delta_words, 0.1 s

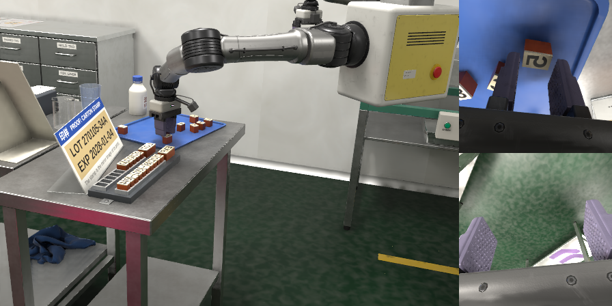R 318 272 2098, 0 100 0, 86 0 51, 94. L -181 526 1610, 0 100 0, -58 0 -82, 33. Base. Camera 572, 2 35 94, 100 -5 0

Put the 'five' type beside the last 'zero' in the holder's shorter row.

R right 0 L down 13 tipaway 0 B500500500
